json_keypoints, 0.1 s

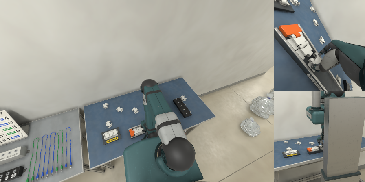R 362 14 916, 12 -20 -97, 95 30 6, 24, tips 16 20 125, 15 73 126, 7 45 63. Base. Camera 14 159 1924, 60 -12 -79, -19 -98 0
{"arm": {"points": [346.5, 37.8, 1033.1, 340.8, 7.5, 915.1, 382.3, 20.7, 917.8], "thumb": [16.4, 20.2, 124.7], "index": [14.6, 72.6, 125.6], "middle": [6.5, 45.1, 62.9]}, "base": [0.0, 0.0, 0.000]}

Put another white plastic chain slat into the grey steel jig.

{"arm": {"points": [347.6, 37.4, 1029.1, 348.9, 9.7, 911.5, 376.2, 18.3, 913.3], "thumb": [17.0, 30.4, 123.1], "index": [15.6, 63.7, 124.2], "middle": [6.5, 44.8, 63.4]}}
